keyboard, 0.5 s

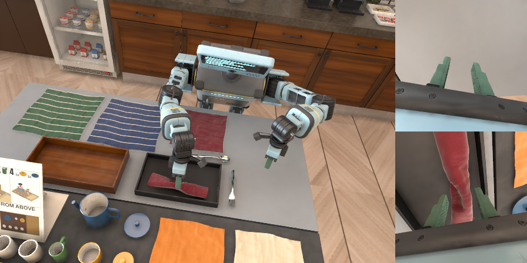R 8 938 609, -2 99 -13, -12 -13 -98, 49. L 383 906 697, 1 100 -2, 45 1 89, 40. Base. Camera 1010, 6 73 68, 100 -9 0

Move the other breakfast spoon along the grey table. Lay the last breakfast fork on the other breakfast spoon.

R> d11 r25 w20 i1 x3 L> a36 f4 s16 k2 e18
